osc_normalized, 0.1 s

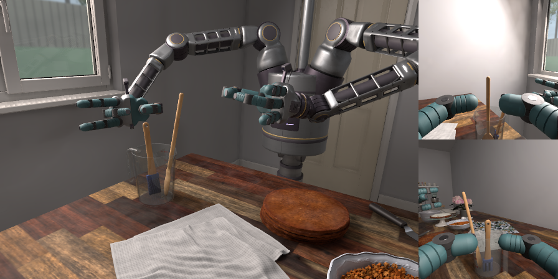R 917 -226 1062, 51 84 18, 86 -51 -3, 32, tips 0 -31 208, 37 164 207, 0 28 211, -37 164 207. L 828 87 1137, 86 -47 19, -48 -88 3, 31, tips 0 31 208, 37 -157 213, 0 -28 211, -37 -161 210. Camera 1532 522 1251, -77 -56 -29, -59 81 1

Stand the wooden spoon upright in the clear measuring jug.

done
